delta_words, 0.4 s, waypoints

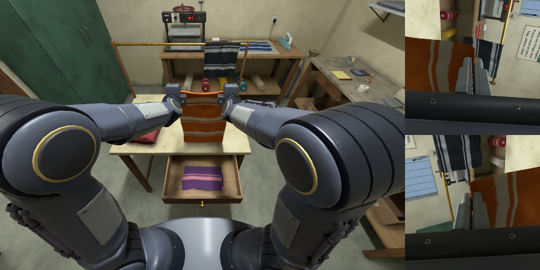R 101 379 556, 0 32 95, 0 95 -32, 2. L -105 380 557, 0 33 95, 0 -95 33, 2. Base. Head 0 50. Camera 1600, 0 77 64, 100 0 0

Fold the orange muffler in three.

R up 37 away 40 tipaway 6 close 2 L up 37 away 40 tipaway 6 close 1 B500500500 E500500
